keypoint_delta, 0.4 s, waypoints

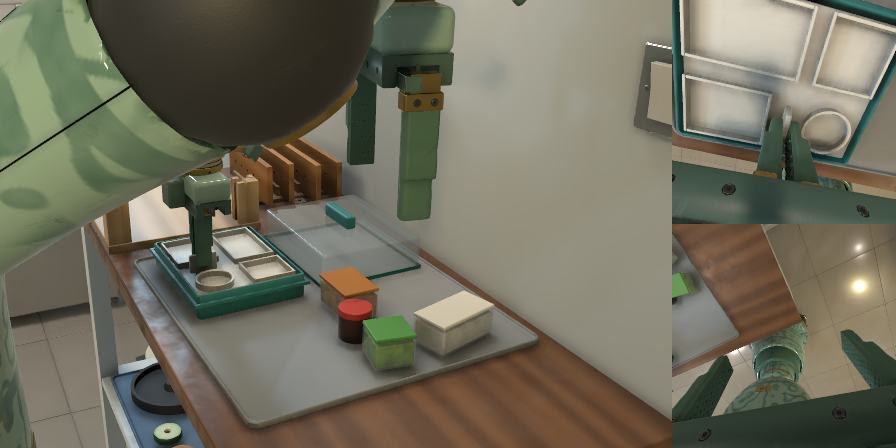R 37 181 544, 0 100 0, 26 0 -97, 110. L -174 446 985, -1 100 -1, 48 0 -88, 5. Base. Camera 503, 0 38 93, 100 -1 0

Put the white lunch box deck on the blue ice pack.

L501497500506501487492501514
